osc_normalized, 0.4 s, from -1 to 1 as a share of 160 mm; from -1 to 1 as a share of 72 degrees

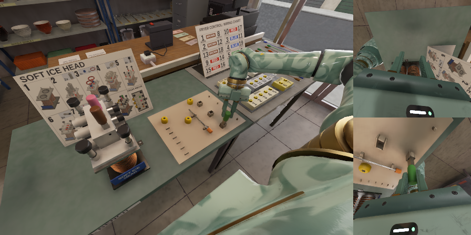R 352 -432 89, -28 27 -92, -70 -72 0, 21. L 538 275 271, -1 -1 -100, 96 -27 -1, 41. Base. Camera 148 -42 521, 54 -35 -76, -54 -84 0

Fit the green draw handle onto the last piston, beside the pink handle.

[0.106, 0.266, 0.327, 0.000, 0.000, 0.000, 1.00, 0.000, 0.000, 0.000, 0.000, 0.000, 0.000, 0.26, 0.000, 0.000, 0.000]
